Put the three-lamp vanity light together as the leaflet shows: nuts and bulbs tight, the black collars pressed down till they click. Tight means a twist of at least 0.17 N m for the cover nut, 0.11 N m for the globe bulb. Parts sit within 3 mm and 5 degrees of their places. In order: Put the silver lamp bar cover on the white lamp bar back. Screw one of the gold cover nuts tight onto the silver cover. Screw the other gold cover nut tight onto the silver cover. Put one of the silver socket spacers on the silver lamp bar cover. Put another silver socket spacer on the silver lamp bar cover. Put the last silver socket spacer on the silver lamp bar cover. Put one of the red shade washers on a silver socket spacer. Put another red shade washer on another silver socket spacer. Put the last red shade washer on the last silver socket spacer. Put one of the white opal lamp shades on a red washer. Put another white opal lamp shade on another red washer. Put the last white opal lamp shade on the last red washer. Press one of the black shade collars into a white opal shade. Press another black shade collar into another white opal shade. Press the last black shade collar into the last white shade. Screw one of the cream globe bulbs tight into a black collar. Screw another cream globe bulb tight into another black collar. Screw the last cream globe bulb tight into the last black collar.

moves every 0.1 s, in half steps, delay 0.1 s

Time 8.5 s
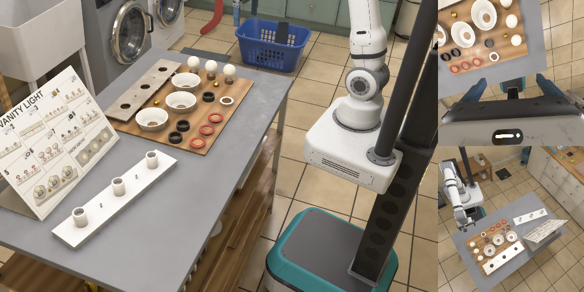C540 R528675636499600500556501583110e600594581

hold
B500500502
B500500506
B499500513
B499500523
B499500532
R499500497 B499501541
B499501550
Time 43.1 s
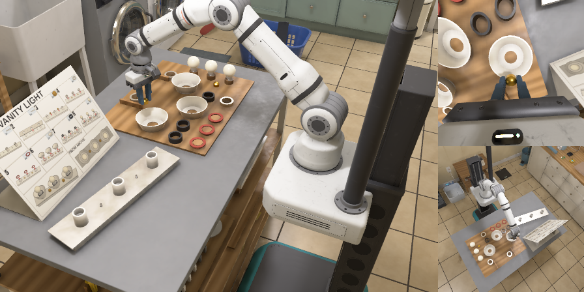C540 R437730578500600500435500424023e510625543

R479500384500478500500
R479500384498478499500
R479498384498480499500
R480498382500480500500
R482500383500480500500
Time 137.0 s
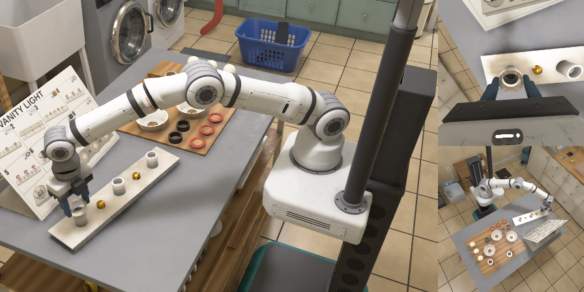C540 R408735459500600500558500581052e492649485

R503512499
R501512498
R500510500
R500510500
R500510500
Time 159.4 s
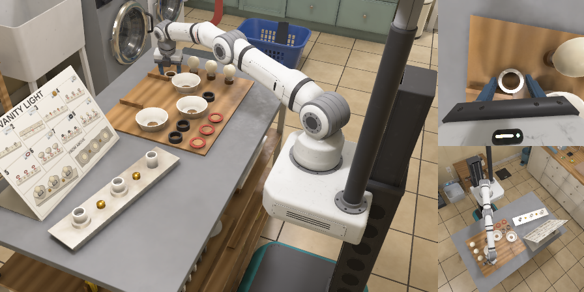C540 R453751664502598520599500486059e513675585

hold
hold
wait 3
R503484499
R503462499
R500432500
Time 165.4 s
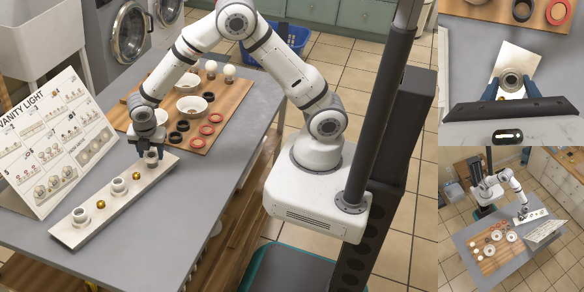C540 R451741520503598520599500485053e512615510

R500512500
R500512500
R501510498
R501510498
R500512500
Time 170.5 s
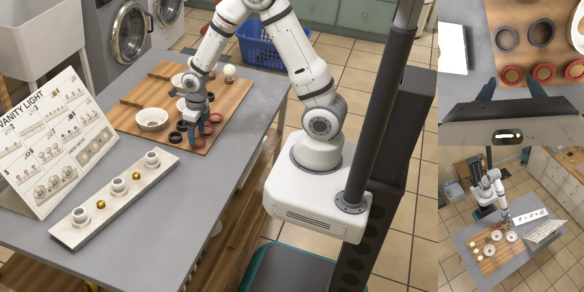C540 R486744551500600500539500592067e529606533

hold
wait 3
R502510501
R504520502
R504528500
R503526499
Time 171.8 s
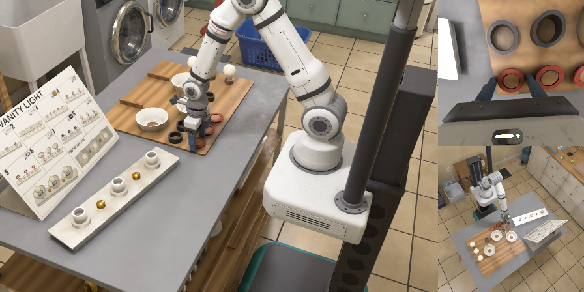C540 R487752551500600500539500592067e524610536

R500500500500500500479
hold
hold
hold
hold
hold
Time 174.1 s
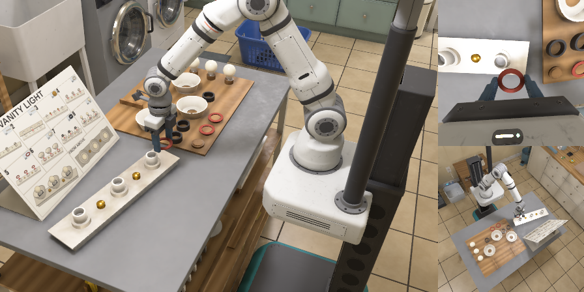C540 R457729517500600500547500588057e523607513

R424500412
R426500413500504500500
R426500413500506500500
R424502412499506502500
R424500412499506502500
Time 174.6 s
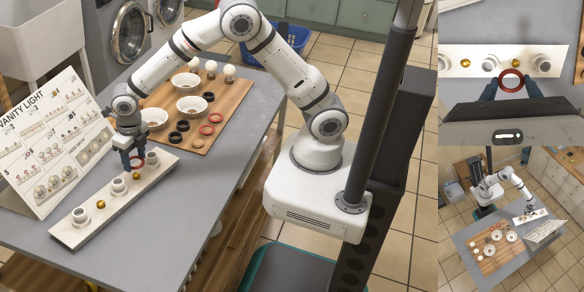C540 R438729494501600500551499586057e511617503

R426500413
R426500413499504502500
R426502413499506502500
R426506413500506500500
R432514418500506500500
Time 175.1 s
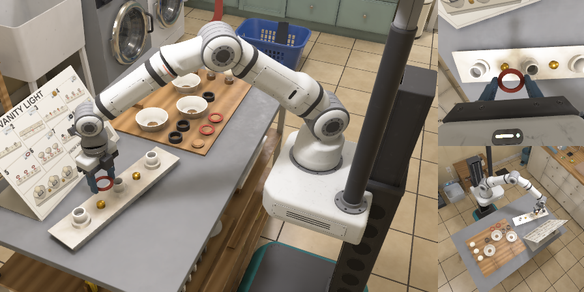C540 R419729472500600500555500583057e499634491

R442524431
R459528455499504502500
R479530475
R492520489
hold
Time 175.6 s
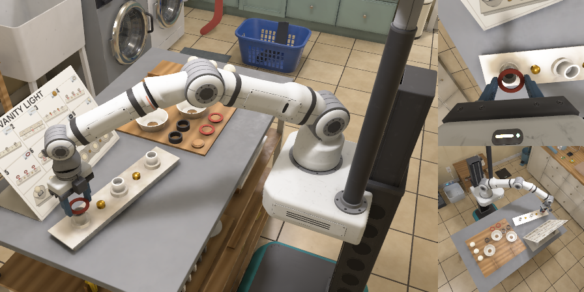C540 R408736459501600500558500582057e492650485

hold
hold
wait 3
R500502500
R500506500
R500510500
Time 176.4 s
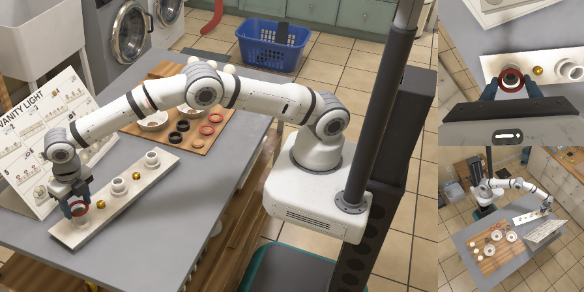C540 R408736459500600500558500582057e492650485

R500512500
R500512500
R500512500
R500512500
R501512498
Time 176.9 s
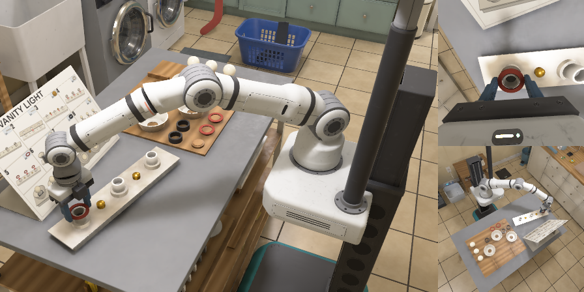C540 R408739459500600500558500582057e491651485

R500512500
R500512500
R502512501
R502512501
R500510500
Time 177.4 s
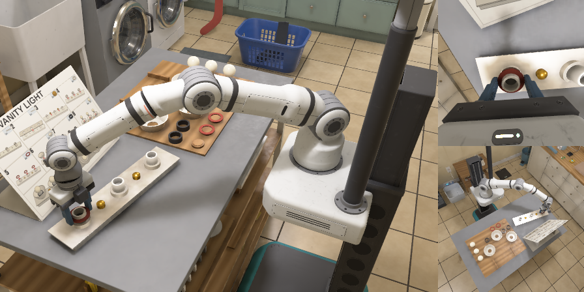C540 R408743459500600500558500582057e491653485

R500510500
R500510500
R500512500
R500512500
R500508500
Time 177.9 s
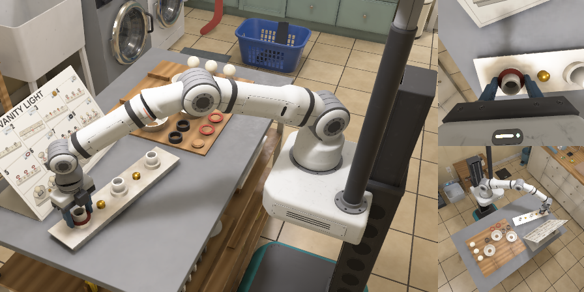C540 R408746459500600500558500582057e490654485

hold
hold
R502502501500500500510
hold
hold
hold
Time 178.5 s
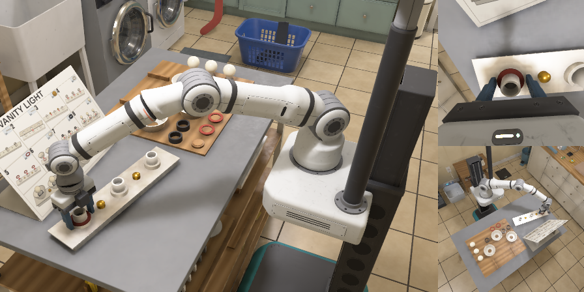C540 R408746459500600500558500582067e490654485

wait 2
R500482500
R500462500
R500440500
R502432501
R507440508
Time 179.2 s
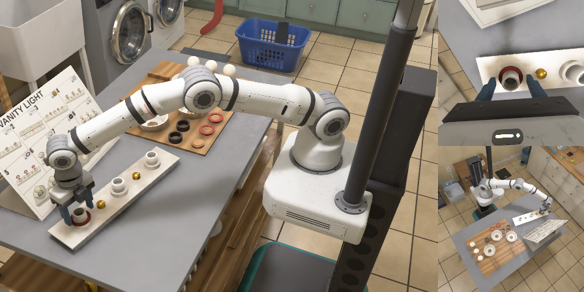C540 R408736459500600500558500582067e492649485

R517456521500498500500
R534474545500496500500
R550482568500496500500
R565490583500496500500
R572494591500496500500
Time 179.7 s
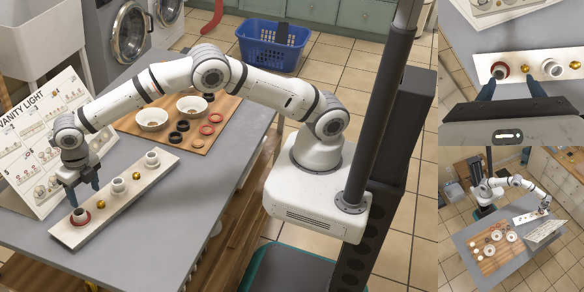C540 R416729469500600500556500583067e500633492

R575498595501496498500
R575498595501494498500
R573498594
R573498594500496500500
R572500596500496500500
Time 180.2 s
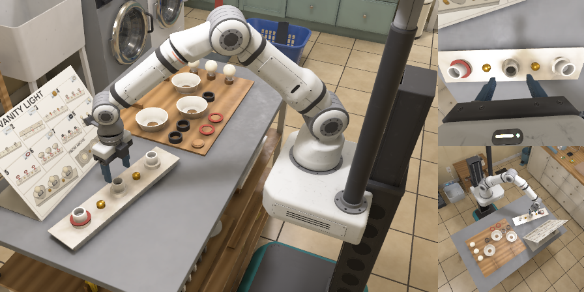C540 R435729493499600500552501585067e512617504

R572500596501494498500
R573500594
R573498594501496498500
R575498595500496500500
R574498596500494500500
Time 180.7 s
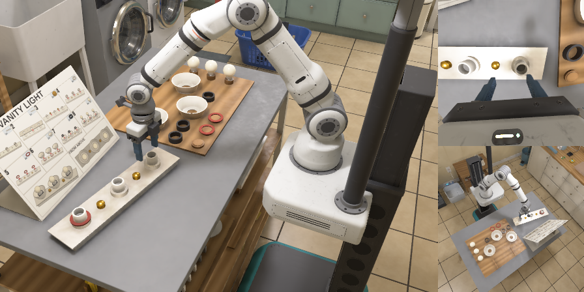C540 R453729517500600499549501587067e523607516

R573500594
R573500594501496498500
R573500594501496498500
R572500596501494498500
R574500596
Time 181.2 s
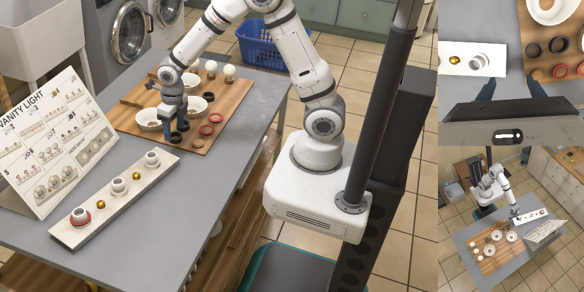C540 R474729544500600499545501589067e534602526

R574502596500496500500
R573510594502494501500
R569524589503494499500
R555548572501494498500
R540566552
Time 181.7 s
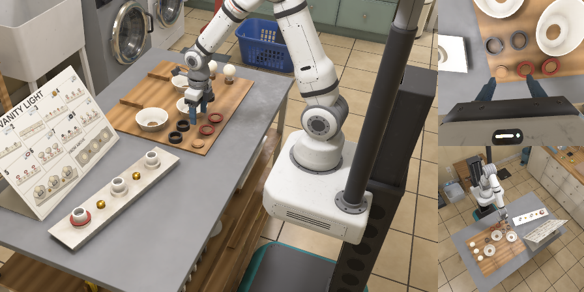C540 R490732565499600499541501591067e539601537

R521564530501496498500
R509550513
R504526502
R500510500
hold
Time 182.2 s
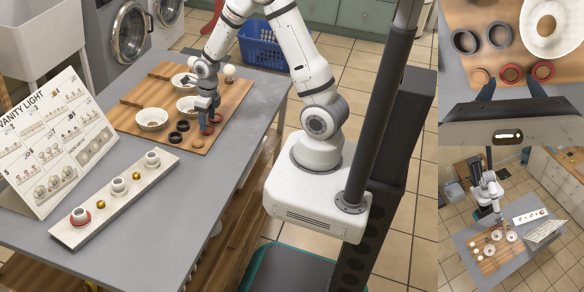C540 R495744570500600499539501592067e534606544

hold
hold
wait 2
R500508500
R500518500
R500526500
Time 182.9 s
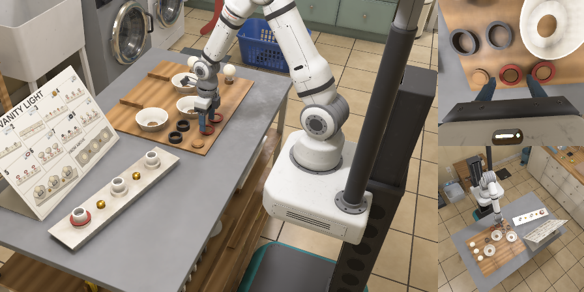C540 R494747570500600500539500592067e533607544

R498528499
R498526499
R500522500
hold
hold
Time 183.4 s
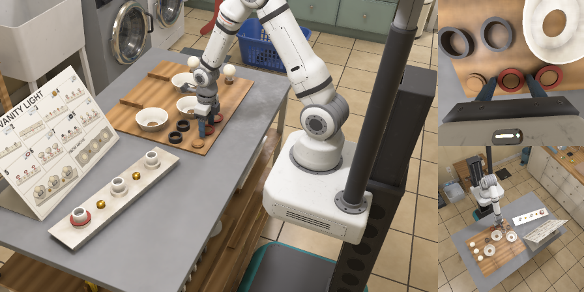C540 R494752570500600499539500592067e529611547

hold
R500500500500500500479
hold
hold
hold
hold
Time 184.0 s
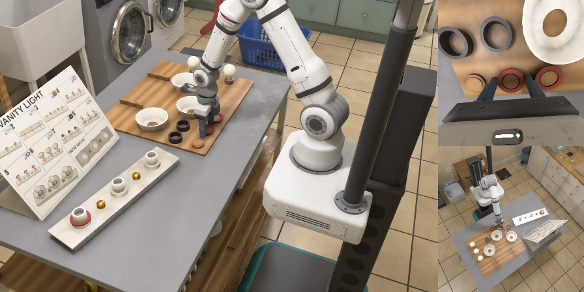C540 R494752570500600499539500592058e529611547

hold
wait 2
R501484498
R500466500
R500440500
R501424498500502500500
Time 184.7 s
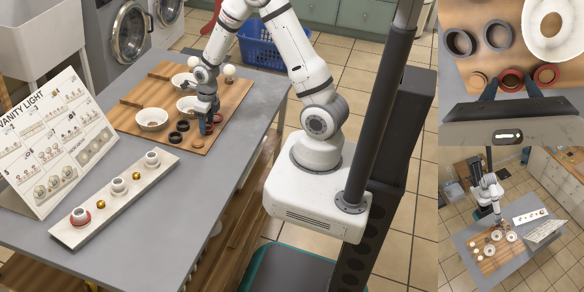C540 R494746570500600500539500592057e533607544

R493422490500504500500
R482430476500506500500
R462448454500506500500
R445462433500506500500
R434480419500506500500
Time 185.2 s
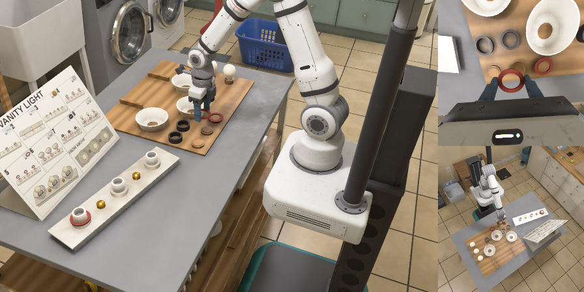C540 R487730561500600500543500590057e540600534

R431492415500506500500
R430498414498506499500
R430500412497504501500
R430500412499504502500
R430500412499506502500
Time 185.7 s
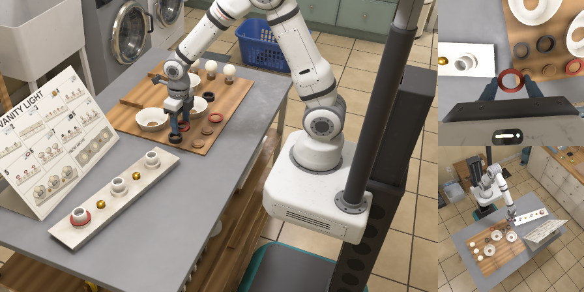C540 R468728537500600500548500588057e532603524

R430502412500506500500
R430502412500506500500
R430500412499506502500
R430500412
R430500412497504501500
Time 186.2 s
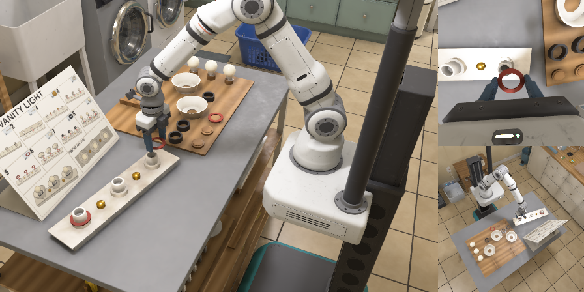C540 R452729517500600500552500586057e521609515

R430500412498506499500
R430502412500506500500
R433506416499506502500
R439514423499506502500
R447522433499506502500
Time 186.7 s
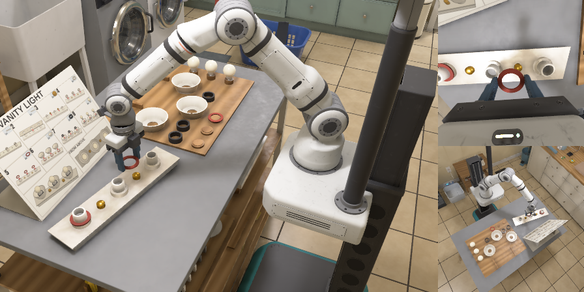C540 R433730494500600500557500582057e510618504

R464530454
R481530474500502500500
R493518492
hold
R500500500499500502500
